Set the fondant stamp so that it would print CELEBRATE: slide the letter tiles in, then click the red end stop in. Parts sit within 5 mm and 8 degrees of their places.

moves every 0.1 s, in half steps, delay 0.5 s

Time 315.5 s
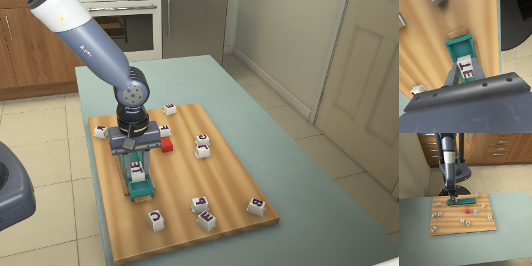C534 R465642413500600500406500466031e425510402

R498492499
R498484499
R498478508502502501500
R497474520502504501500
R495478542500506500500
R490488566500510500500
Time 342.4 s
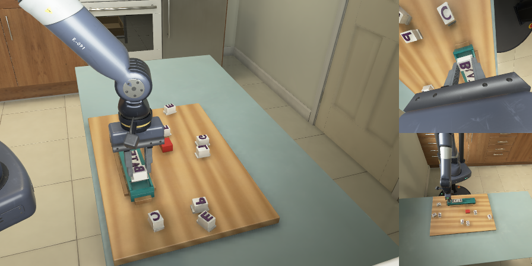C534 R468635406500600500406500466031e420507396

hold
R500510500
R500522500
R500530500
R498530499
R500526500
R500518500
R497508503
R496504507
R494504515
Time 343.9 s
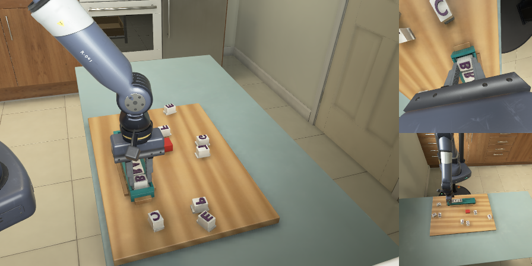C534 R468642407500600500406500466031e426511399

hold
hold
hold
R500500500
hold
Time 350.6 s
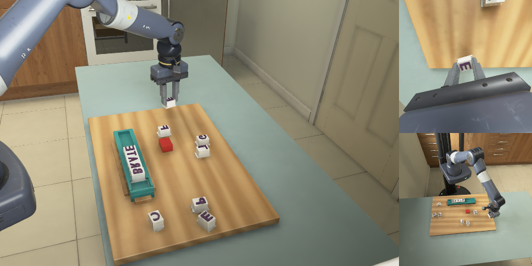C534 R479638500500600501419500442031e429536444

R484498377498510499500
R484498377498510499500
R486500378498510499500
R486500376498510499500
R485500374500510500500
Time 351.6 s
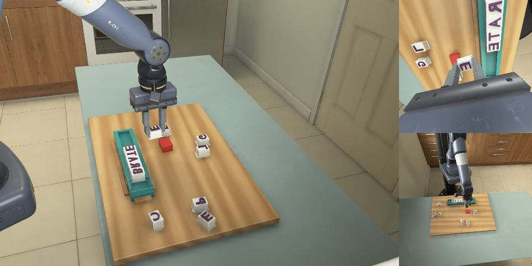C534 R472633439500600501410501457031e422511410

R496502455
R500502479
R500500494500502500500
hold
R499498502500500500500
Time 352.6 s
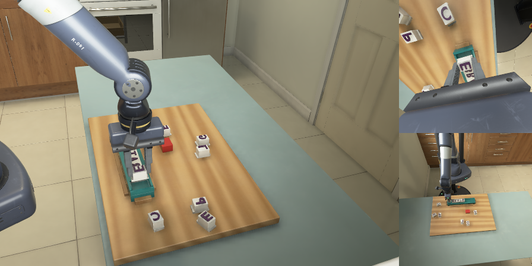C534 R468634405500600500406500466031e420507396

hold
hold
R499498502
hold
R500500500
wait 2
R501510498
R501522496
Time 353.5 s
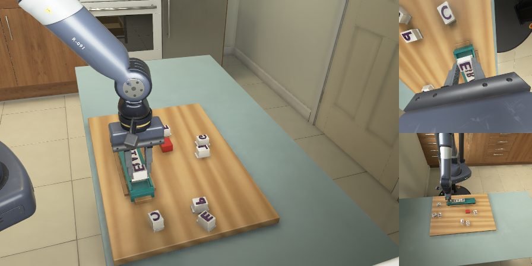C534 R468634406500600500406500466031e420507397

R501530496
R500530500
R500526500
R498518499
R497510503
R495504509
R493504517
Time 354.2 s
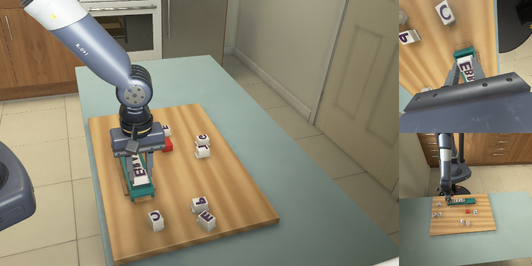C534 R468640405500600500406500466031e425510397

R492504523
R489502524
R489502524
R493502519
R494502515
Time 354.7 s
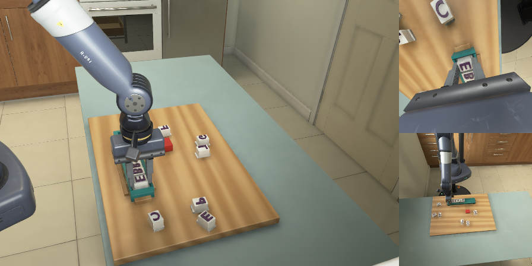C534 R468642406500600500406500466031e426511399

hold
hold
hold
hold
R500500500
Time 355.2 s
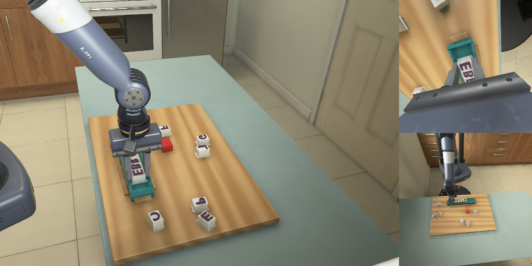C534 R466642412500600500406500466031e425510401

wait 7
R500500500500500500513
hold
hold
hold
R498496499
R499488498
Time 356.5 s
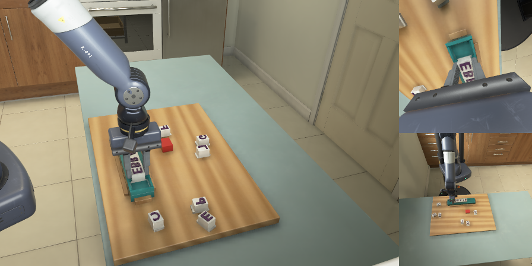C534 R466642413500600500406500466031e425510402

R502480501
R510476509
R524476519
R546482537
R564492553
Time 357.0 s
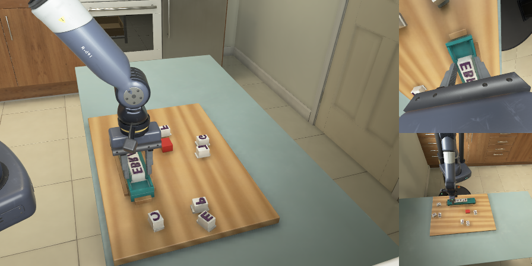C534 R466642413500600500406500466044e424510401

R578498563
R585498569
R588500572
R587504569
R578506563
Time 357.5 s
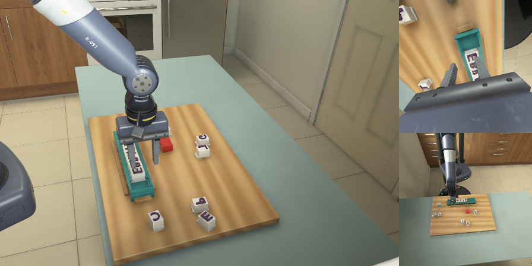C534 R473636419500600500406500466044e426511404

R568506556
R547504540
R527504522
R512500508
hold
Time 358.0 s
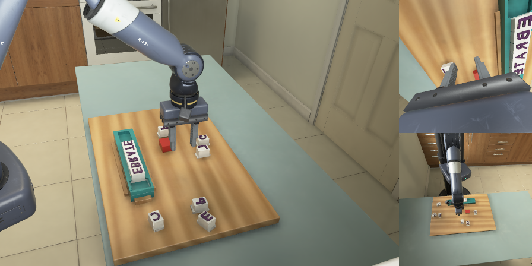C534 R497637438499600500406499466044e439524415

hold
hold
hold
hold
R497498497
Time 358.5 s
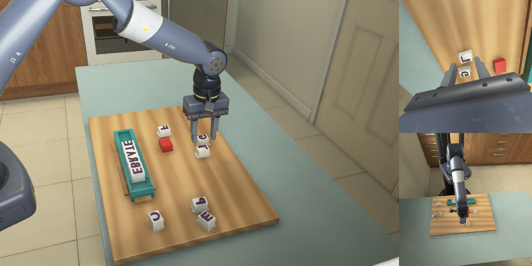C534 R506638446500600500406500466044e443530418

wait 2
R498500499
R498506499
R497516497
R497530497
R499540498
R499534498
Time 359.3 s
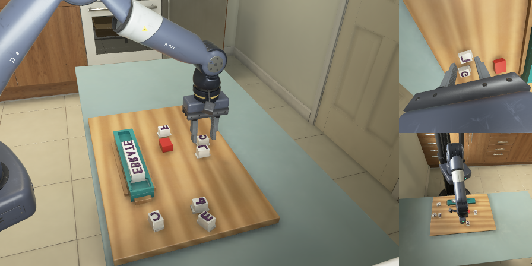C534 R506638446500600500406500466044e443530418

R499522498501500498478
hold
R498502499
hold
R498494499
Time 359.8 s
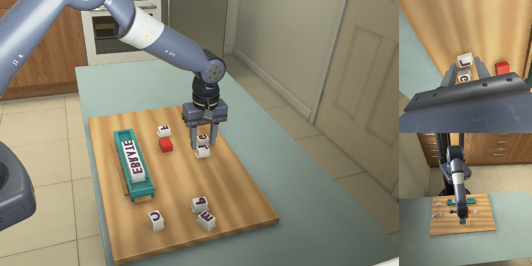C534 R506646446500600500406500466044e446534419

R498476499
R499454498
R493440494500490500500
R489440489500476500500
R481456480500456500500
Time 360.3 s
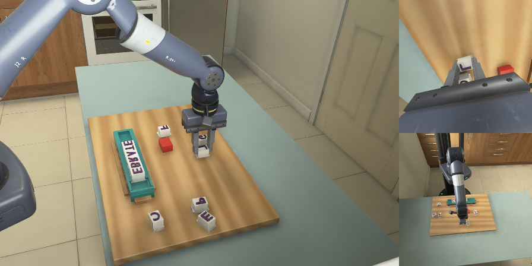C534 R506648446501600500406501466031e446534419

R473476470500438500500
R466490464499424502500
R463496461498414499500
R461500460498412499500
R460500458500410500500
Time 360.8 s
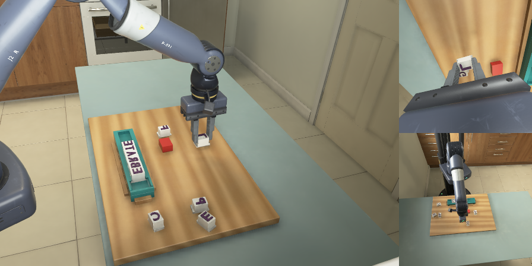C534 R504635444501600500412501453031e440526416

R462498458500410500500
R461498460500410500500
R461500460499410502500
R461500460498410501500
R462498458498410499500
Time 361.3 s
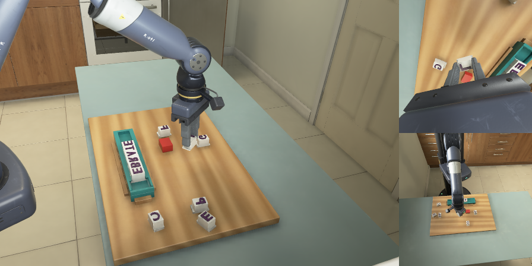C534 R495633434501600500469500405031e434518410

R462498458500412500500
R463498461500410500500
R461500460500408500500
R461500460500410500500
R463502461500412500500
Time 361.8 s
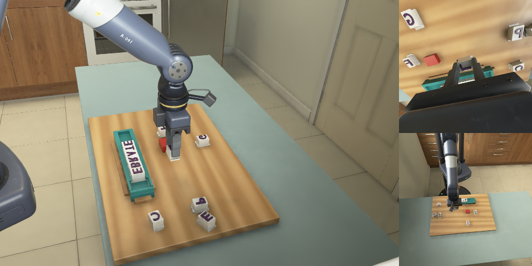C534 R484633423500600500552500415031e428513404

R465504461498418499500
R470506467498428499500
R477506477500448500500
R487502486500468500500
R493500494500484500500
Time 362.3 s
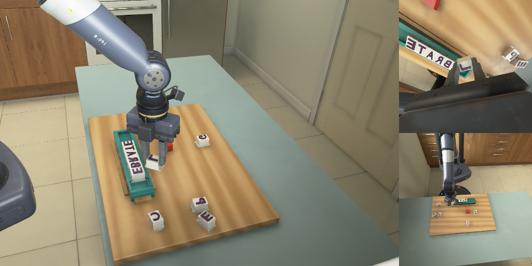C534 R474633412500600501599501483031e422508399

R499500498
hold
hold
hold
hold
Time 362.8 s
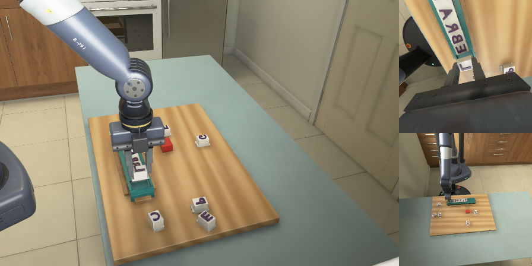C534 R468634405500600500594500533031e420507396

hold
R499500502
hold
R500500500
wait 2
R500510500
R500522500
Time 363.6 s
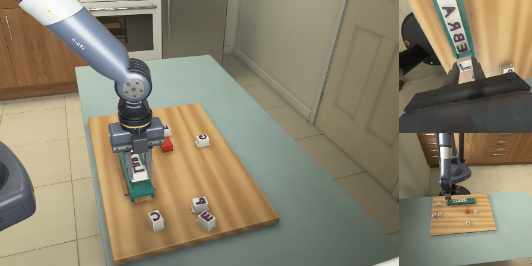C534 R468635406500600500594500534031e420507397

R500528500
R500530500
R500526500
R498518499
R497508503
R496504507
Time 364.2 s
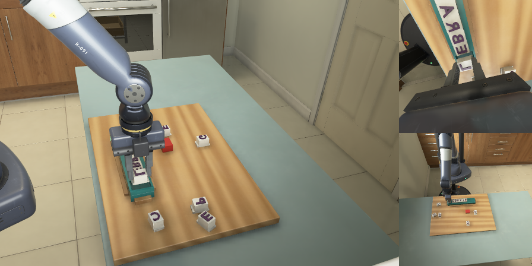C534 R468639406499600500594500534031e423509397

R494504515
R490504522500502500500
R489504526
R489502526
R492502521
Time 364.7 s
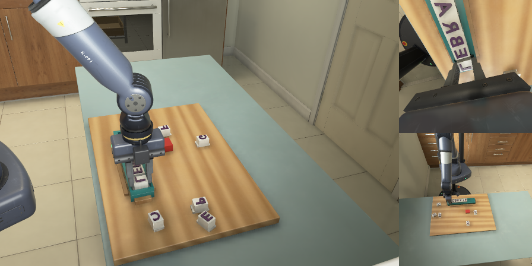C534 R468642406500600500594500534031e426511398

R494502513
R496502505
hold
hold
hold
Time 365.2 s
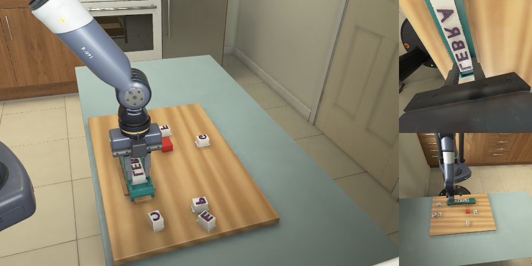C534 R466642412500600499594501534031e425511402

R500500500
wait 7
R500500500500500500513
hold
hold
hold
R498496499
R498488499
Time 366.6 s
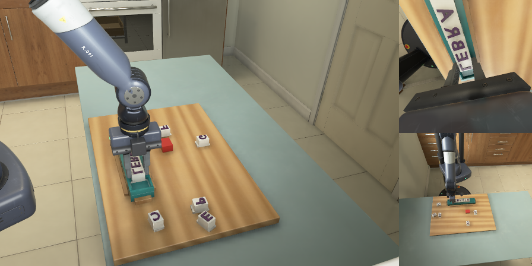C534 R466643413499600500594501533032e425511402

R501480498
R511476491500508500500
R524476480500520500497
R547482465500536500500
R568490450500552500500
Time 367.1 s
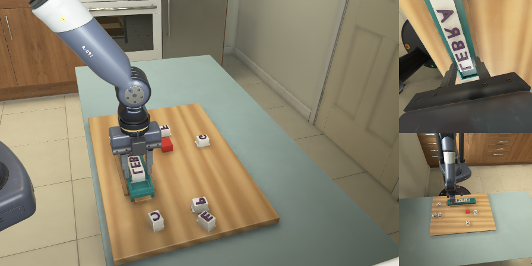C534 R465642413499600500594501533044e424510402

R581496439500562500500
R586498435500568500500
R589502433498570499500
R589504433498568499500
R581506439501564498500
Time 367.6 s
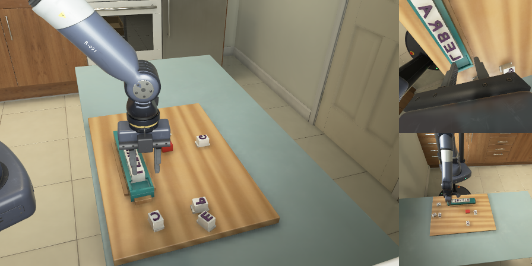C534 R476636406499600500600501507041e426510397

R570506449501554498500
R550504462498538499500
R529504479498522499500
R510500492501510498500
R502500499
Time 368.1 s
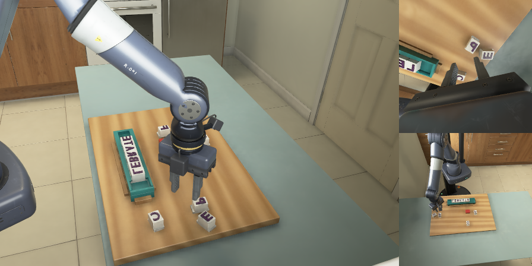C534 R500637388499600500584501446041e439520389

R498498499
hold
hold
R498500499
R498508499498500499500
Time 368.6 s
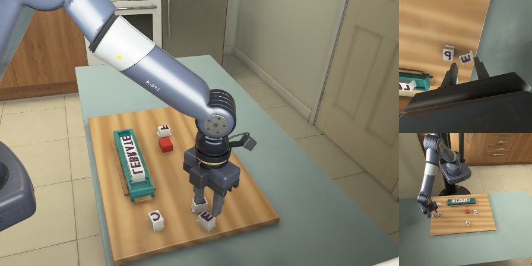C534 R507638383499600501571501430041e444524386

R498518499
R500530500
R500538500
R498534499
R498522499500500500481
R498510499
hold
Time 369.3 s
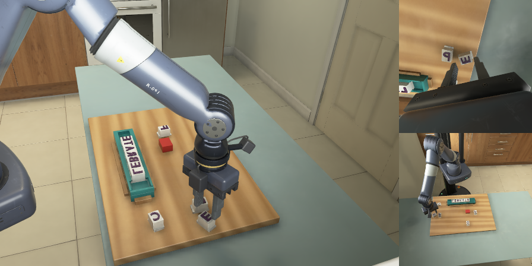C534 R507642383500600500572500430041e446526386

hold
R500494500
R500474500
R498454501501498498500
R488442505501492498500
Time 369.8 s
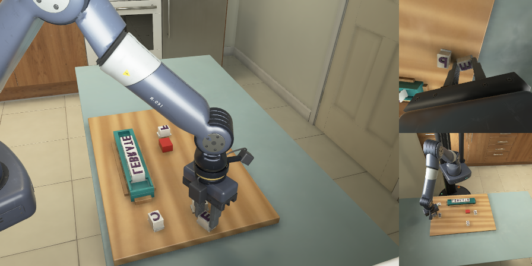C534 R507648383500600500572500430031e448529386

R476442512500482500500
R456456525499466502500
R438478537499450502500
R424490543500438500500
R416496549500432500500
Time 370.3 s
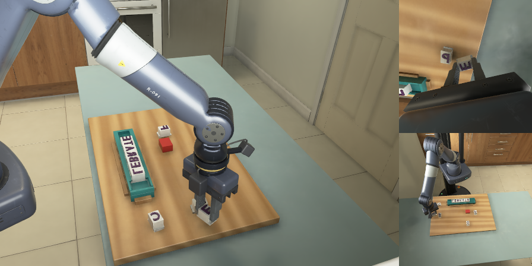C534 R507639383501600500573499432031e444524386

R413500551500430500500
R416502549500432500500
R421504545500436500500
R429506541501444502500
R450506530501460502500
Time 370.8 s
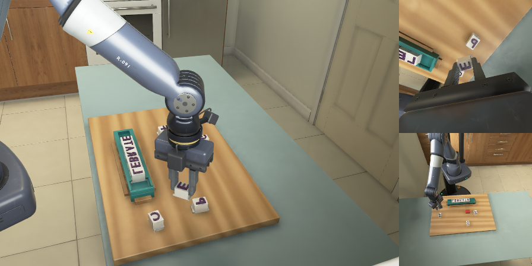C534 R489633393500600499597499475031e431513391

R471504517500476500500
R486500506500488500500
hold
R500500500
hold
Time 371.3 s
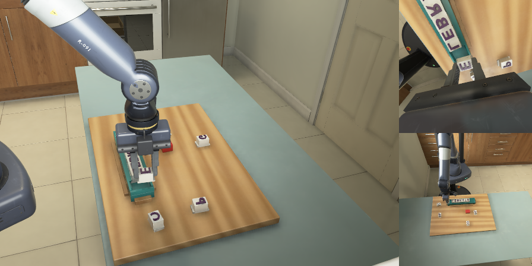C534 R470634405500600500596500529031e421507396

hold
hold
R501512498
R501524498
R501530498502502501500
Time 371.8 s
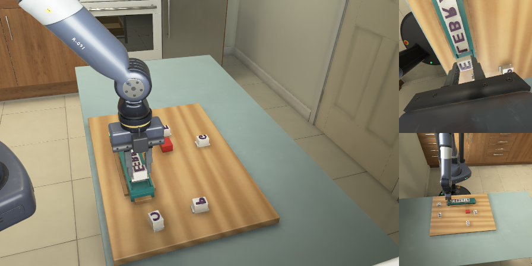C534 R468635406500600500594500534031e420507397

R498530499
R498526499500500500500
R498518501
R497508503
R496506507
R493506517
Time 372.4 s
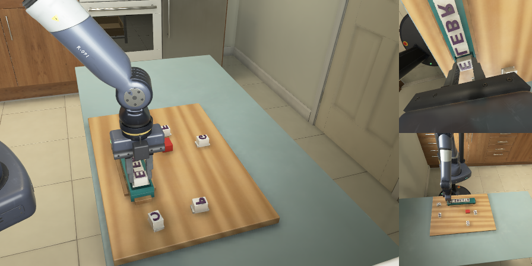C534 R468641405500600501594500533031e425510397

R492504523
R489504526
R489504526
R493502519
R494502513
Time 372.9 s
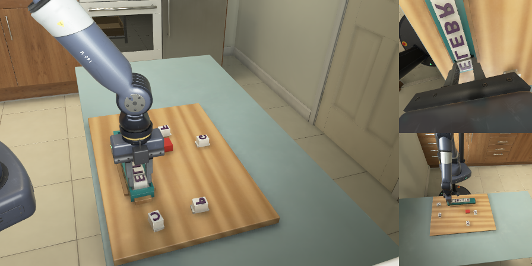C534 R468643407500600500594500534031e426511399

hold
hold
R499502502
hold
hold
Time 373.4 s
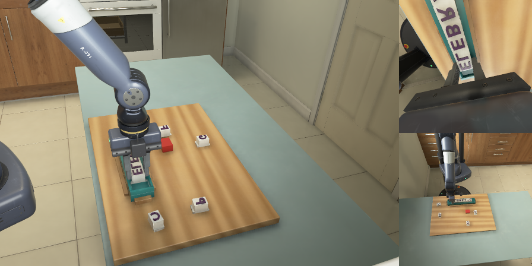C534 R465643412500600500594500534031e425510402

hold
R500500500
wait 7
R500500500500500500513
hold
hold
hold
hold
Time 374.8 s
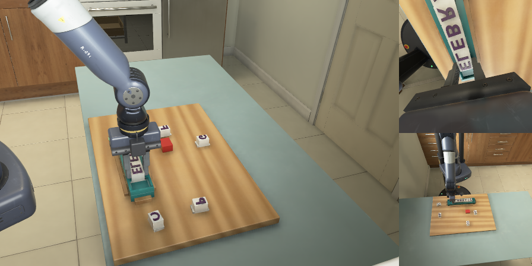C534 R465643413500600500594500534031e425510402

R501492498
R501482498
R502476494500508500500
R504472487500518500500
R512478470500538500500
R519488453500558500500
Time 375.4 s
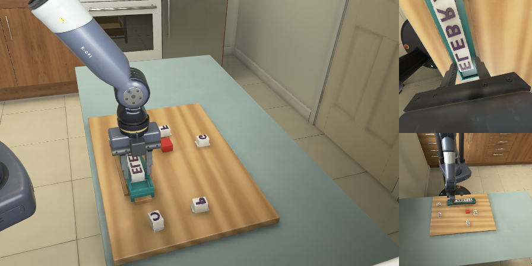C534 R465643413500600500594500534044e425510402

R527494441500574500500
R528498435500586500500
R529502431500590500500
R529502431500590500500
R528504437500582500500
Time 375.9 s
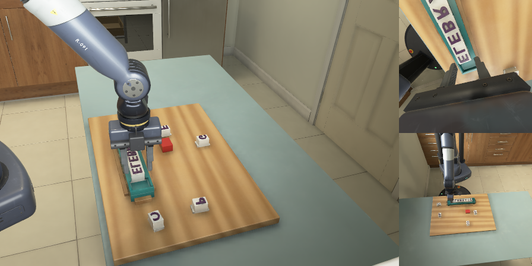C534 R467637408500600500599500513044e421508397

R525506440498576499500
R518506455498558499500
R514504473500538500500
R506504487500520500500
R502500494
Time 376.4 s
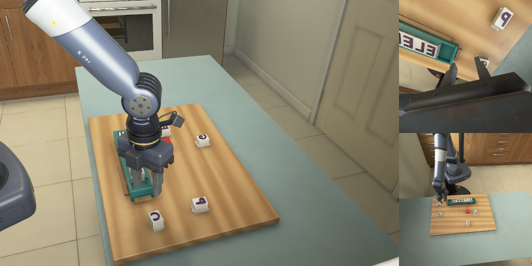C534 R476637390500600501577500436044e426510389

hold
hold
hold
R500508500500498500500
R500518500
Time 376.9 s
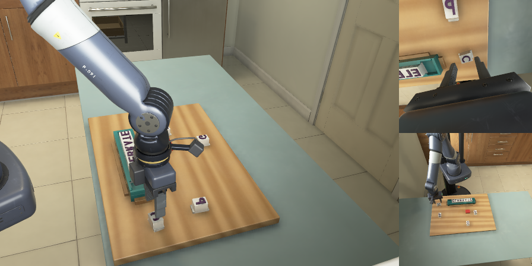C534 R480638382500600500546500411044e429512385

R500530500500498500500
R498538501
R498534499500498500500
R498522499500498500478
R500510500
hold
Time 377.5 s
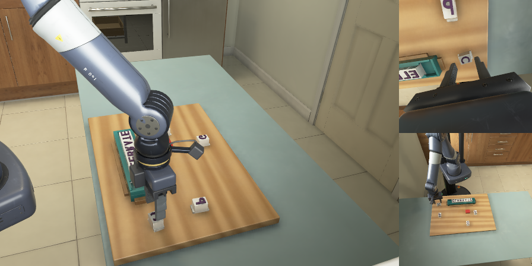C534 R480641382500600500547500412044e432514385

hold
R498496499
R498476499
R498454501500502500500
R496442505500510500500
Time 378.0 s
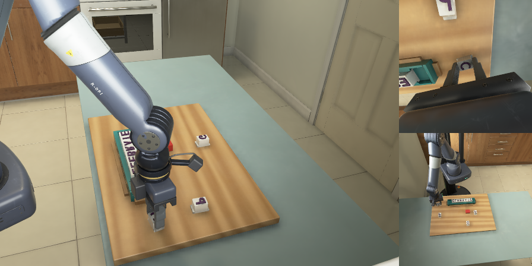C534 R480647382500600500548500412031e436517385

R495442511500522500500
R490458520500544500500
R483478531500562500500
R482492536500574500500
R481496540502584501500
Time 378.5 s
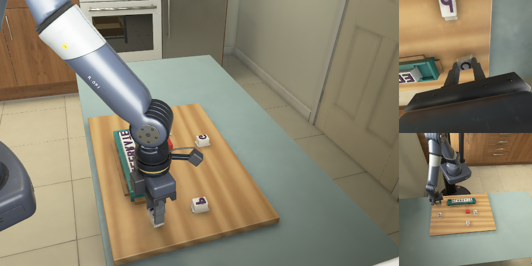C534 R479641382500600500547500412031e429512386

R480500542502588501500
R478500542500588500500
R478500542500588500500
R478502542502586501500
R481506538502580501500
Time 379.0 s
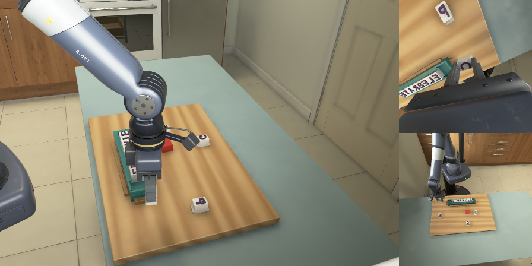C534 R476633390500600499495499400031e422508390

R485508533500570500500
R487506523500550500500
R492504514500530500500
R496502505500514500500
hold
